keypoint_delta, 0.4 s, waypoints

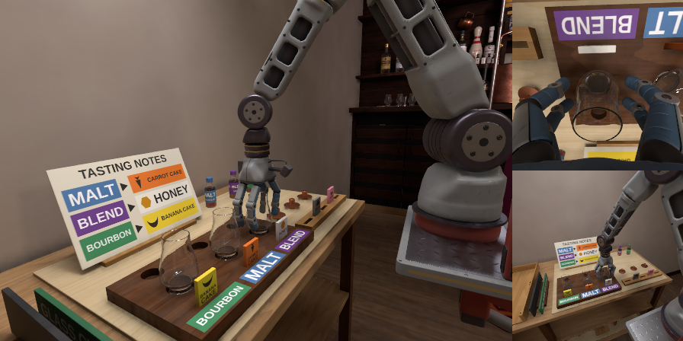R -2 258 669, -1 100 1, -54 1 -84, 79, tips 19 -47 146, 18 48 146, -18 48 146, -18 -48 146. Base. Camera 336, -1 21 98, 100 3 0

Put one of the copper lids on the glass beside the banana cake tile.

R503428515503500504498500497i500500500m500501500r500500500
